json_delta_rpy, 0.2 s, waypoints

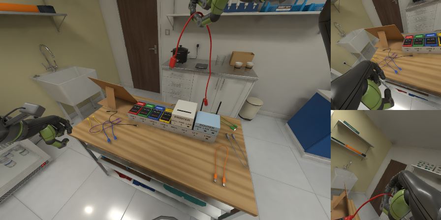R 477 -38 633, 51 51 -69, 62 34 71, 0, tips 18 38 106, 19 51 107, 7 45 63, -10 43 56, -22 42 51. L 329 367 298, 10 -23 -97, -91 -42 0, 14, tips 18 -27 106, 18 -68 107, 6 -44 75, -10 -40 66, -21 -39 59. Base. Head 4 39. Camera 107 5 629, 78 5 -63, 7 -100 0

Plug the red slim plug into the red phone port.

{"right": {"position": {"x": 0.0, "y": 1.3, "z": 0.1}, "rotation": {"roll": -0.1, "pitch": 0.0, "yaw": 0.0}, "thumb": {"thumb_x": 0.4, "thumb_y": 8.8, "thumb_z": -4.4}, "index": {"index_x": 1.6, "index_y": -7.8, "index_z": -4.4}, "middle": {"middle_x": 0.0, "middle_y": -0.3, "middle_z": 0.6}, "ring": {"ring_x": -0.1, "ring_y": 0.3, "ring_z": -0.1}, "little": {"little_x": 0.5, "little_y": -0.3, "little_z": 0.2}}, "left": {"position": {"x": 0.0, "y": 1.0, "z": -0.3}, "rotation": {"roll": -0.1, "pitch": 0.0, "yaw": 0.0}, "thumb": {"thumb_x": -0.1, "thumb_y": 0.2, "thumb_z": 0.0}, "index": {"index_x": 0.0, "index_y": -0.1, "index_z": 0.0}, "middle": {"middle_x": 0.0, "middle_y": 0.0, "middle_z": 0.1}, "ring": {"ring_x": -0.1, "ring_y": -0.2, "ring_z": 0.0}, "little": {"little_x": -0.5, "little_y": 0.1, "little_z": -0.3}}, "base": {"forward": -4.0, "left": -27.1, "turn_left": 0.5}}
